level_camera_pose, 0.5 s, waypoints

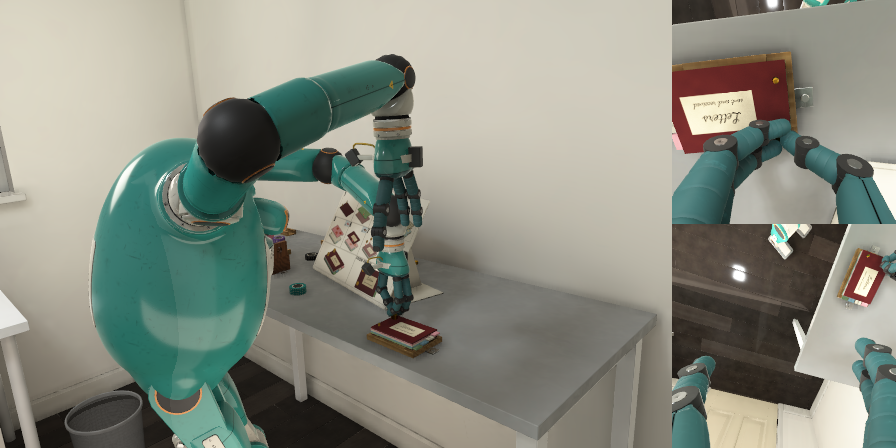R 85 214 811, 0 100 1, 46 -1 89, 126, tips 0 -75 146, 12 74 147, -12 74 147. L 103 488 1118, -1 100 0, -55 0 84, 0, tips 0 5 142, 12 -2 144, -12 -9 146. Base. Camera 539, -1 24 97, 100 6 0
R521554453500600501546499589126t500500500i500500500m500500500 L526622530499600500445500584000t500500500i500500500m500500500 B500500500

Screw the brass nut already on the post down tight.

L526621530499600500443499582025t500516504i500481503m500489501
